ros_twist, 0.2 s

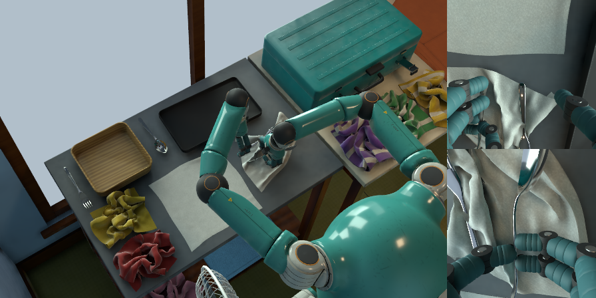R 528 22 807, 26 0 -97, -97 1 -26, 0, tips 0 -13 129, 12 2 130, -12 1 130. L 601 106 867, -4 0 -100, 100 -1 -4, 70, tips 0 44 146, 12 -43 147, -12 -43 147. Base. Camera -211 707 2466, 43 -29 -85, -53 -85 2

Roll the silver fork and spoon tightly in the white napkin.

right_twist: {linear: {x: -0.051, y: -0.027, z: 0.034}, angular: {x: 0.00, y: 0.00, z: 0.02}}
right_gripper: {position: 0.000}
right_thumb: {thumb_x: 0.000, thumb_y: 0.000, thumb_z: 0.000}
right_index: {index_x: 0.000, index_y: 0.000, index_z: 0.000}
right_middle: {middle_x: 0.000, middle_y: 0.000, middle_z: 0.000}
left_twist: {linear: {x: 0.000, y: 0.000, z: 0.000}, angular: {x: 0.00, y: 0.00, z: 0.00}}
left_gripper: {position: 0.070}
left_thumb: {thumb_x: 0.000, thumb_y: 0.000, thumb_z: 0.000}
left_index: {index_x: 0.000, index_y: 0.000, index_z: 0.000}
left_middle: {middle_x: 0.000, middle_y: 0.000, middle_z: 0.000}
cmd_vel: {linear: {x: 0.000, y: 0.000}, angular: {z: 0.00}}
